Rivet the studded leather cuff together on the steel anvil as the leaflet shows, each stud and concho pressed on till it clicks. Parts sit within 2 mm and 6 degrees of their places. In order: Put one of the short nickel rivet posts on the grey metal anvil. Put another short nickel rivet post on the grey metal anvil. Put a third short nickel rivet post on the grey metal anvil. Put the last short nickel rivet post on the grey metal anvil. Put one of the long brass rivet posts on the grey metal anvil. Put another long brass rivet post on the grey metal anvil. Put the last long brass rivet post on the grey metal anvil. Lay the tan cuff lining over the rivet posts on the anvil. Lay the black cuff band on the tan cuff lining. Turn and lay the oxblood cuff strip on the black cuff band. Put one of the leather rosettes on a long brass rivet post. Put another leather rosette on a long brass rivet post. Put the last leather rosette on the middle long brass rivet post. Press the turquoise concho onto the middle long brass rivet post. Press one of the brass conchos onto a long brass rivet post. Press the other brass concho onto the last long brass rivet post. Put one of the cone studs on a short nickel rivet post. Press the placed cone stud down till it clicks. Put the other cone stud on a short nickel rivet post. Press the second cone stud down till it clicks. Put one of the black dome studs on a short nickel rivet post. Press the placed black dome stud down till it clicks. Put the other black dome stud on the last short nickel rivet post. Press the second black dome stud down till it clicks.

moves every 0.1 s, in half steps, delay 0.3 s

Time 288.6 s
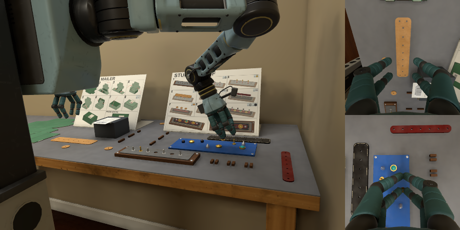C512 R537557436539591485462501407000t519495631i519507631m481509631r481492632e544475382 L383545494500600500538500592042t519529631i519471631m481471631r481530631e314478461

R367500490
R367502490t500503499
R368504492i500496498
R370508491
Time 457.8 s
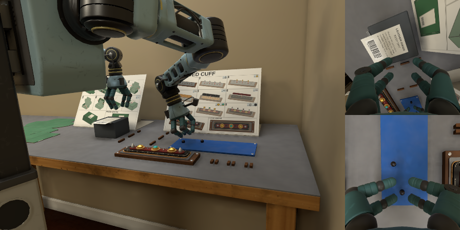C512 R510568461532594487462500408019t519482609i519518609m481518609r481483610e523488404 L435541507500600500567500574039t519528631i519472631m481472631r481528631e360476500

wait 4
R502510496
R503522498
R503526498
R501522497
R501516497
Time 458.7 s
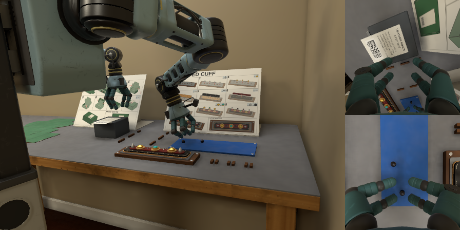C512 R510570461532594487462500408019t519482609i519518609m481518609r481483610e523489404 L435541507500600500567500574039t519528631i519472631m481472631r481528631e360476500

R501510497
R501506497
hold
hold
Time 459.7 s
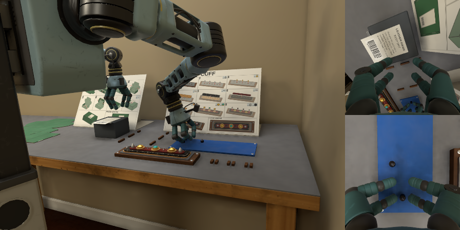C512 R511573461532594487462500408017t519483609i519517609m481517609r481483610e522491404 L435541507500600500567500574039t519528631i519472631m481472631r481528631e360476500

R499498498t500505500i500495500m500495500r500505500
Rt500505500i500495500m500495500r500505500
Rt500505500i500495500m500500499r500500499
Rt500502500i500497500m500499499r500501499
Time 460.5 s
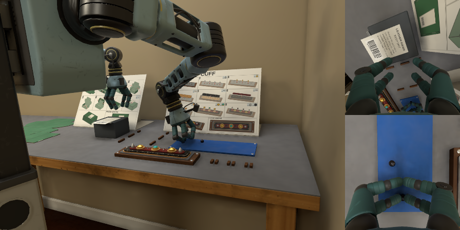C512 R510573461532594487462500408000t519493609i519507609m481510609r481491609e522491404 L435541507500600500567500574039t519528631i519472631m481472631r481528631e360476500

hold
R501498497t500501499i500498498m500496497r500504497
R501494497t500503498i500495496m500493495r500507495
R501486497t500502498i500497497m500494496r500506496
R499476498t500500501i500501500m500497498r500503498
R499466498i500501500
R498460497
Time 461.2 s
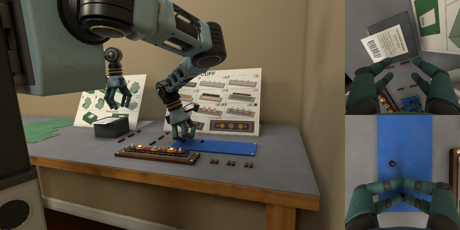C512 R510573461532594487462500408000t519494607i519506607m481510609r481491609e522490404 L435541507500600500567500574039t519528631i519472631m481472631r481528631e360476500

R492462491500496500500t500501499i500498499m500496497r500504497
R482466483500488500500t500503497i500495497m500493495r500507495
R460470466500472500500t500504497i500494496m500491494r500509494
R439474451500458500500t500502499i500496498m500493496r500507496
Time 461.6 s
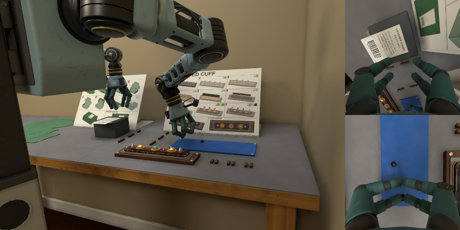C512 R510567461532594487462500407000t519493609i519507608m481510609r481491609e524487404 L435541507500600500567500574039t519528631i519472631m481472631r481528631e360476500

R423482439500448500500t500499500i500500501m500497498r500503498e514476489
R415490435498444501500m500497498
R412498434498442501500
R412502434498442501500t500501500
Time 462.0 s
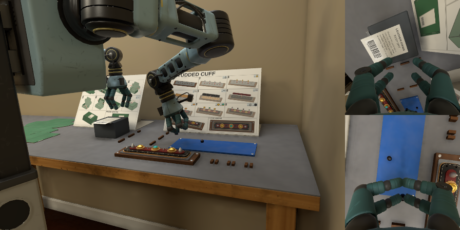C512 R502563454534594494482501402000t519494608i519506608m481510609r481491610e527484401 L435541507500600500567500574039t519528631i519472631m481472631r481528631e360476500

R418506440498448501500t500501500
R430510447498456501500t500502499i500497498m500494496r500506496
R447512460498468501500t500501500i500500499m500497498r500503498
R465514474498478501500
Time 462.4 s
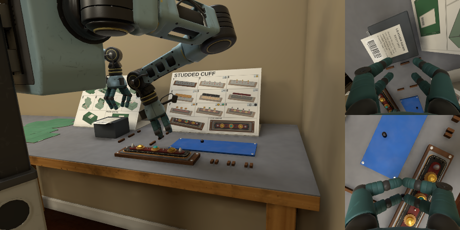C512 R487562444535594506514501401000t519493608i519507608m481510609r481491610e527482401 L435541507500600500567500574039t519528631i519472631m481472631r481528631e360476500

R482516485
R493516493
R497512495500498500500t500501499i500498499m500496497r500504497
R499508498t500503498i500495497m500493495r500507495
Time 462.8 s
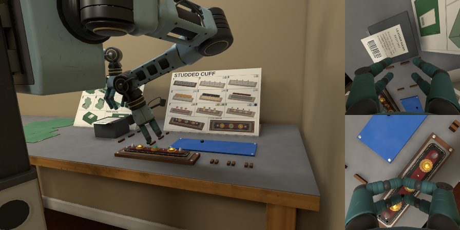C512 R480565440533594510529500404000t519493608i519507608m481510609r481491610e525483403 L435541507500600500567500574039t519528631i519472631m481472631r481528631e360476500

Rt500504497i500494496m500491494r500509494
Rt500501499i500499499m500496497r500504497
R501500497t500499500i500501500m500497498r500503498
hold
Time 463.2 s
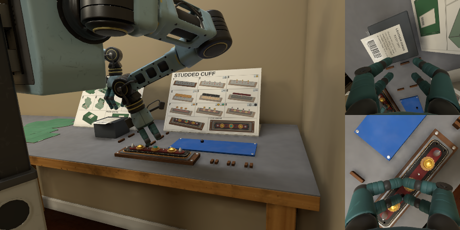C512 R480567439533594510530500405000t519494608i519506607m481510609r481491610e525484403 L435541507500600500567500574039t519528631i519472631m481472631r481528631e360476500

hold
Rt500501499i500498499m500495497r500505497
Rt500503498i500495497m500493495r500507495
Rt500504498i500494496m500491494r500509494
Rt500502499i500496498m500493495r500507495
Rt500499501i500501501m500497498r500503498
Ri500501500
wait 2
Rt500503498i500496498m500494496r500506496
R497500499t500504497i500494496m500491494r500509494
Ri500494496
Rt500501500i500499499m500496497r500504497
R501502497t500499501i500501501m500497498r500503498
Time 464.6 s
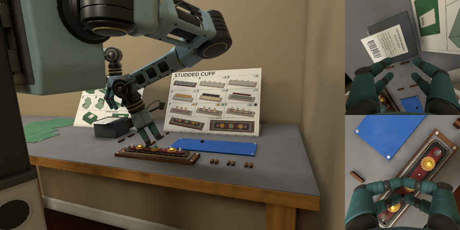C512 R480567439533594510530500405000t519494608i519506607m481510609r481491610e525485403 L435541507500600500567500574039t519528631i519472631m481472631r481528631e360476500

R501504497t500499500
R501506497
R501506497t500501499i500498499m500496497r500504497
Rt500503498i500495497m500493495r500507495
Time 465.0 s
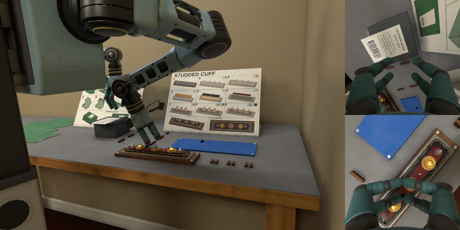C512 R480567440533594510530500405000t519493609i519507608m481510609r481491610e524485404 L435541507500600500567500574039t519528631i519472631m481472631r481528631e360476500

Rt500504497i500494495m500491493r500509493
Rt500503498i500497497m500493495r500507495
R499500498t500500501i500501500m500497498r500503498
Rt500499501
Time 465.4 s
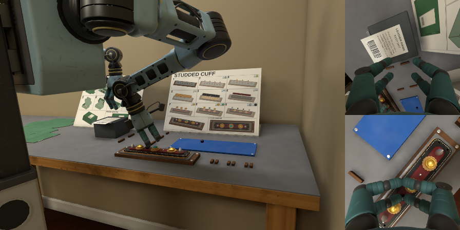C512 R480568440533594510530500405000t519494608i519506607m481510609r481491610e524485404 L435541507500600500567500574039t519528631i519472631m481472631r481528631e360476500

Ri500501500
hold
Rt500502498i500497498m500494496r500506496
Rm500495496r500505496
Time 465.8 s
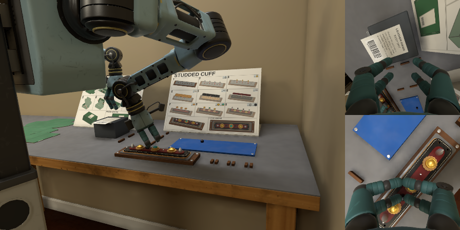C512 R480568440533594510530500405000t519493608i519507608m481510609r481491610e524485404 L435541507500600500567500574039t519528631i519472631m481472631r481528631e360476500

Rt500498500i500501500m500499498r500501498
Rt500494501i500506501m500503499r500496499
Rt500493502i500508502m500504500r500495500
Rt500495501m500504500r500495500
hold
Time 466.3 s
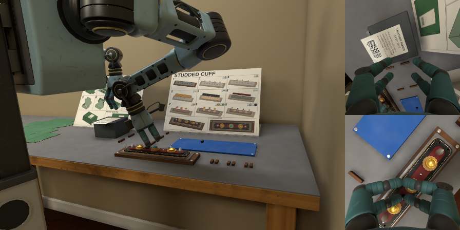C512 R479568440533594510530500405004t519489608i519510608m481511609r481490609e524485404 L435541507500600500567500574039t519528631i519472631m481472631r481528631e360476500

Rm500501500
hold
R501498497
R501494497
R501490497
R501486497
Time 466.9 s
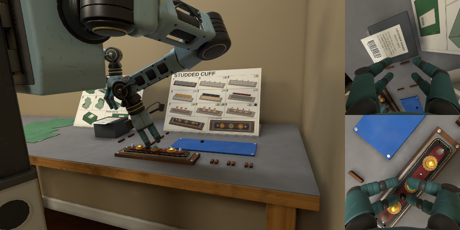C512 R479568440533594510530500405012t519486609i519514609m481514609r481486609e524485404 L435541507500600500567500574039t519528631i519472631m481472631r481528631e360476500

R501488497
hold
hold
hold
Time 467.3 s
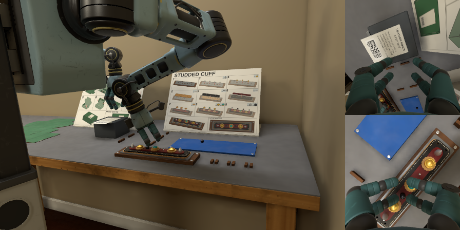C512 R480566440533594510530500405012t519486609i519514609m481514609r481486609e525484403 L435541507500600500567500574039t519528631i519472631m481472631r481528631e360476500

Rt500505500i500495500m500495500r500505500
hold
Rt500505500i500495500m500495500r500505500
Rt500505500i500495500m500495500r500505500
Rt500505500i500495500m500495500r500505500
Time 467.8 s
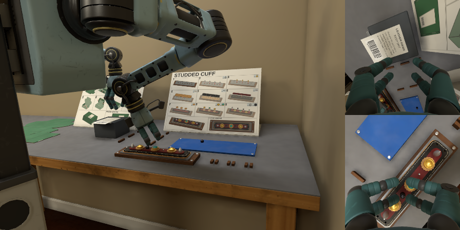C512 R480566440533594510530500405006t519489609i519511609m481511609r481489609e525484403 L435541507500600500567500574039t519528631i519472631m481472631r481528631e360476500

Ri500495500m500496500r500505500
Rt500505496i500492494m500492494r500508494
R501502497t500504497i500494496m500495496r500505496
R501506497t500502498i500497498m500497498r500502498
R501514497i500498498m500498499
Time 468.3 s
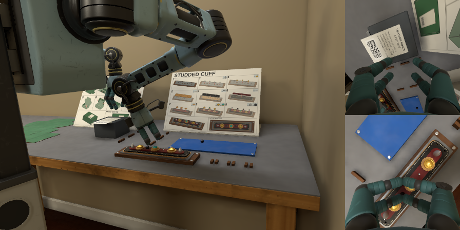C512 R480566440533594510530500405000t519495609i519506609m481506609r481494609e525484403 L435541507500600500567500574039t519528631i519472631m481472631r481528631e360476500

R502518499t500501499i500498498
R503524498i500498498r500502499
R506530499m500499499
R506532499t500501499i500498498r500501500
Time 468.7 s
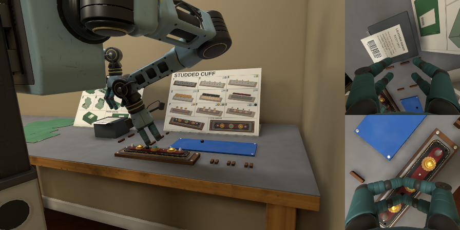C512 R480567440533594510530500405000t519494609i519507609m481506608r481494608e524485404 L435541507500600500567500574039t519528631i519472631m481472631r481528631e360476500

R505534497
R505532497m500498503
hold
hold
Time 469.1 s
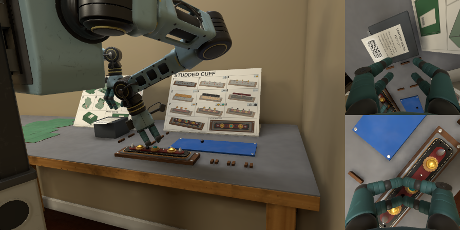C512 R480569440532594510530500405000t519494609i519507609m481507603r481494604e525486403 L435541507500600500567500574039t519528631i519472631m481472631r481528631e360476500

hold
R501512497t500499499i500500499m500499506r500500506
R500498496t500494500i500505500m500505507r500495507
R497486495t500489501i500511501m500510507r500490507
R497474495t500489501i500511501m500512506r500488506
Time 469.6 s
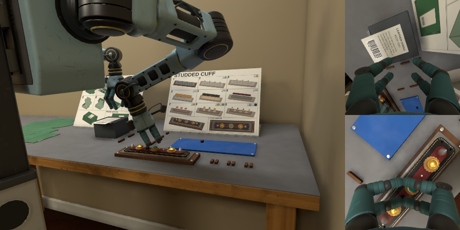C512 R480569440530595510530500405000t519494609i519507609m481507602r481493602e525486402 L435541507500600500567500574039t519528631i519472631m481472631r481528631e360476500

R497462495t500493500i500508500m500512505
R501456497i500503500m500505502
R514466503502506499500
R532482511500514500500
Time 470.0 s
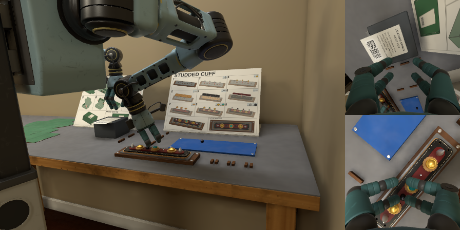C512 R480566440532594510530500405019t519482609i519517609m481517609r481483609e525484403 L435541507500600500567500574039t519528631i519472631m481472631r481528631e360476500

R563494522500526500500t500501500m500499500
R588500533500536500500i500499500r500501500
R605500541500542500500
R611500542500546500500
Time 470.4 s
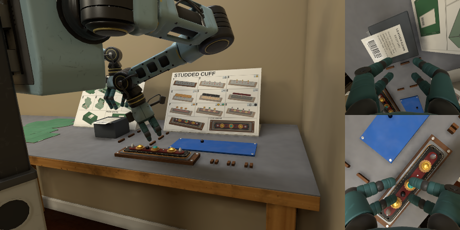C512 R483562441533594509526500403021t519481609i519518609m481519610r481482609e527482401 L435541507500600500567500574039t519528631i519472631m481472631r481528631e360476500

R612498544502546499500
R611500542502546499500e508494490
R611502542502546499500e502498499
R608504542502546499500e498504501
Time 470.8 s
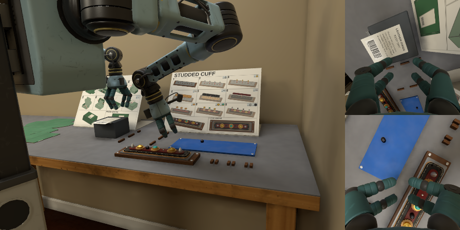C512 R499562448534594500502499400019t519482609i519517609m481518609r481482609e531481396 L435541507500600500567500574039t519528631i519472631m481472631r481528631e360476500

R599510538502540499500
R583518531502534499500
R558522521502524499500
R535524511502516499500
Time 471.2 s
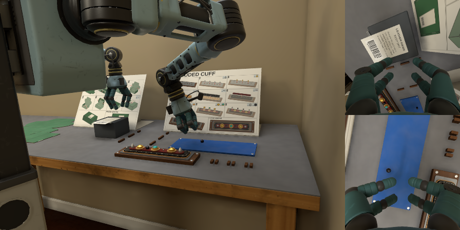C512 R520562456532594490473499404019t519482609i519517609m481518609r481483609e531482396 L435541507500600500567500574039t519528631i519472631m481472631r481528631e360476500

R518522506
R507520500
R502514499
R499508498
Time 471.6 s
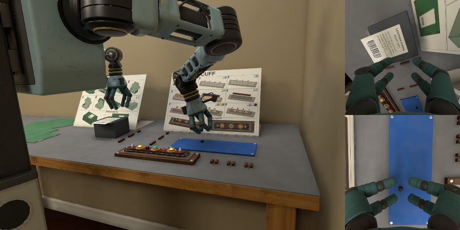C512 R527566459531594487462499407019t519482609i519517609m481518609r481483609e529485398 L435541507500600500567500574039t519528631i519472631m481472631r481528631e360476500

hold
hold
hold
hold
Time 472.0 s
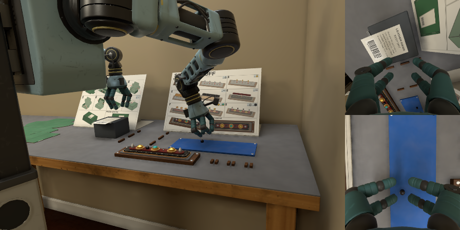C512 R528568459531594487462500408019t519482609i519517609m481518609r481483609e529486398 L435541507500600500567500574039t519528631i519472631m481472631r481528631e360476500

hold
R502510496
R502522496
R502526496
R501522497
R501516497
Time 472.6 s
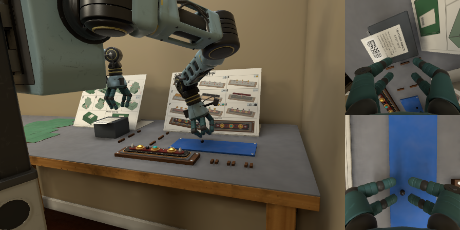C512 R528570459532594487462500408019t519482609i519517609m481518609r481483609e529487398 L435541507500600500567500574039t519528631i519472631m481472631r481528631e360476500

R501510497
R501506497
hold
hold
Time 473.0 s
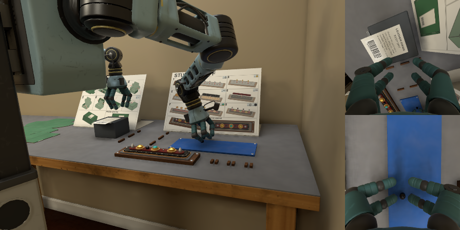C512 R528573459531594487462500408019t519482609i519517609m481518609r481483609e528488399 L435541507500600500567500574039t519528631i519472631m481472631r481528631e360476500

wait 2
Rt500505500i500495500m500495500r500505500
hold
Rt500505500i500495500m500495500r500505500
Rt500505500i500495500m500495500r500505500
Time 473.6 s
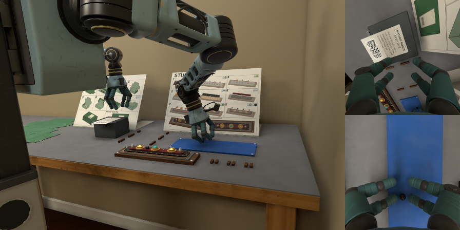C512 R528573459531594487462500408017t519483609i519516609m481517609r481483609e528489399 L435541507500600500567500574039t519528631i519472631m481472631r481528631e360476500

Rt500505500i500495500m500495500r500505500
Rt500505500i500495500m500495500r500505500
Rt500505500i500495500m500500499r500500499
Rt500500499i500499499m500498499r500501499
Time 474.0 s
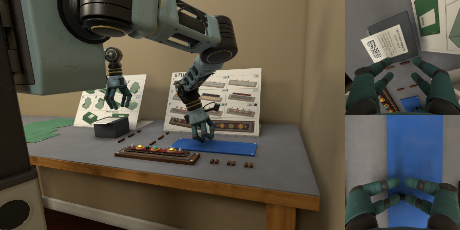C512 R528573459531594487462500408004t519490609i519510609m481511610r481490609e528489399 L435541507500600500567500574039t519528631i519472631m481472631r481528631e360476500

Rt500501498i500498497m500496497r500504497
Rt500500499i500499498m500497498r500503498
Rt500501499i500497498m500495497r500505497
Ri500499499m500497498r500503498
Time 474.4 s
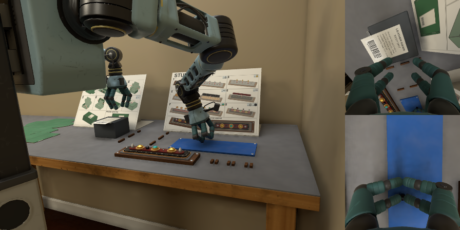C512 R528573459531594487462500408000t519493608i519507608m481510609r481490609e528489399 L435541507500600500567500574039t519528631i519472631m481472631r481528631e360476500

Rt500500499
Rt500499500
Rt500500501
R500496496t500501500i500499499m500496498r500504498
R500494496t500503498i500496497m500493495r500507495
R501486497t500504497i500494496m500492494r500509494
R501478497t500502499i500496498m500494496r500507496
R499468498t500499500i500501500m500497498r500503498
R498460497500498500500
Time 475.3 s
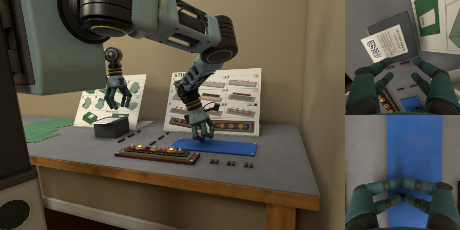C512 R528573459531594487462500408000t519493608i519506607m481509609r481490609e528488399 L435541507500600500567500574039t519528631i519472631m481472631r481528631e360476500

R489460490500494500500r500503498
R479464480500486500500t500501499i500499499m500496497r500504497
R454468463500472500500t500503498i500496497m500493495r500507495
R428474444500458500500t500504498i500494496m500492494r500509494
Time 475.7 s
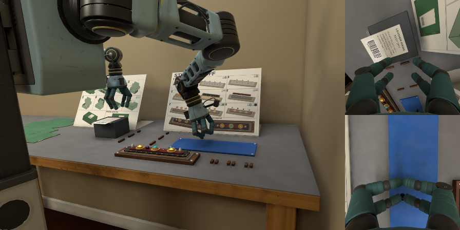C512 R528568459532594487462500407000t519492608i519507608m481510609r481490609e530485397 L435541507500600500567500574039t519528631i519472631m481472631r481528631e360476500

R412482430500450500500t500502499i500496498m500493495r500507495
R403492423498444501500t500499501i500501501m500497498r500503498
R401498423498444501500
R399502424498444501500e506490491
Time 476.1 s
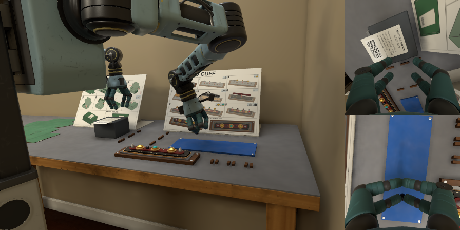C512 R518562452534594495482501402000t519494607i519506607m481510609r481491609e534481393 L435541507500600500567500574039t519528631i519472631m481472631r481528631e360476500

R408506430498448501500
R418510440498454501500t500502499i500497498m500495496r500506496
R439514455498466501500t500504497i500494496m500492494r500508494
R460514469498478501500
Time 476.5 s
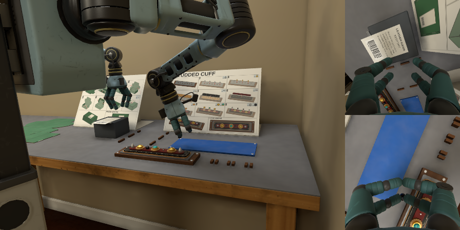C512 R504562441534594504510501401000t519492608i519507608m481510609r481490609e535479390 L435541507500600500567500574039t519528631i519472631m481472631r481528631e360476500

R480516482t500501500i500499500m500496497r500504497
R492516491t500499501i500501501m500497498r500503498
R497514495500498500500
hold
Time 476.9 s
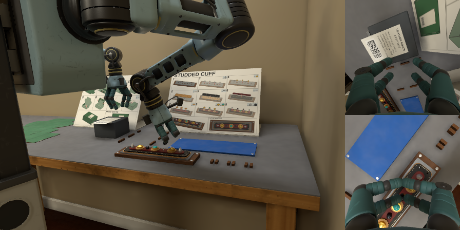C512 R494564434533594510529500404000t519494607i519505607m481509609r481490609e534481391 L435541507500600500567500574039t519528631i519472631m481472631r481528631e360476500

Rt500501499i500499499m500496497r500504497
Rt500503498i500496497m500493495r500507495
R501500497t500504497i500494496m500492494r500509494
Rt500502498i500496497m500493495r500507495
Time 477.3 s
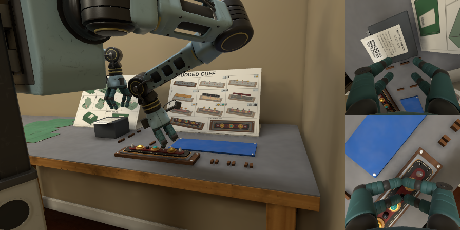C512 R493566434533594510530500405000t519493608i519507608m481510609r481490609e534482392 L435541507500600500567500574039t519528631i519472631m481472631r481528631e360476500

Rt500499500i500501500m500497498r500503498
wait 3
R499500498t500502499i500497498m500494496r500506496
R500502500t500504498i500494496m500492494r500509494
R500504500
R502506499t500501500i500499500m500496497r500504497
R501506497t500499501i500501501m500497498r500503498
